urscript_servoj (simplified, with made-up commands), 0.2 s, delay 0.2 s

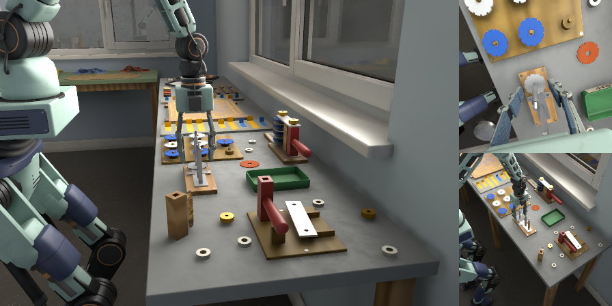R joints 20 36 19 123 -27 25 -70, 430 -30 50, 1 0 -100, 100 0 1, 63. Torso joints 336. Base. Camera 366 -1000 384, 15 93 -33, 99 -16 -1
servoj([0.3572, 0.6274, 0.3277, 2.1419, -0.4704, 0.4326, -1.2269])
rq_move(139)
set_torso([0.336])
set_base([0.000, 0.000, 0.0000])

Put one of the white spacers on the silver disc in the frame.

servoj([0.4709, 0.4385, 0.4715, 2.1165, -0.3260, 0.6551, -1.3244])
rq_move(190)
set_base([0.000, 0.000, 0.0003])
